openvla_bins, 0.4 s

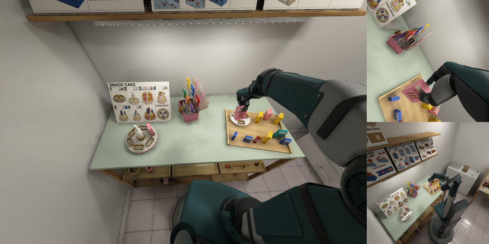R 296 -74 614, 28 63 72, -19 -70 68, 9, tips 15 30 124, 15 63 125, 7 45 65. Base. Head 19 54. Camera 774, 0 -59 -80

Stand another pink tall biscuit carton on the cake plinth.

59 119 102 128 102 84 0 128 128 128 128 128 128 128 128 128 128 128 128 128 128
